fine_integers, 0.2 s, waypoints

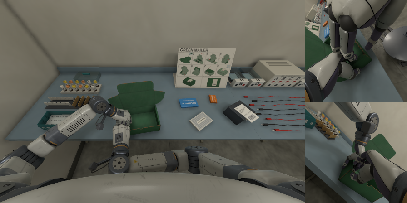R 357 161 89, 54 1 -84, 82 24 53, 29, tips 15 26 124, 21 69 125, 4 70 125, -12 70 122, -27 87 109. L 415 174 26, -1 13 -99, -8 99 13, 4, tips 16 -36 124, 22 -55 124, 5 -54 123, -12 -54 120, -27 -55 109. Base. Head 0 52. Camera 124 2 636, 62 0 -79, 0 -100 0
35651,16091,8894,16376,20896,4962,2889,1518,2560,12370,2086,6911,12496,379,6989,12490,-1200,7001,12155,-2714,8717,10936,41469,17428,2569,1216,-31294,-2108,363,1634,-3602,12370,2192,-5514,12434,459,-5416,12343,-1232,-5418,12006,-2744,-5486,10857,0,0,0,-8,9064

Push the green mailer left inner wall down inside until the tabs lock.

35803,15880,8601,16323,20955,4997,2967,1466,2395,12420,2086,6840,12499,380,6907,12499,-1204,6992,12158,-2726,7195,10923,41527,17376,2628,1189,-31269,-2036,0,1764,-6117,11289,2013,-4213,11925,481,-4909,12102,-1232,-5399,11997,-2709,-5438,10797,-1,-6,-3,-30,9066
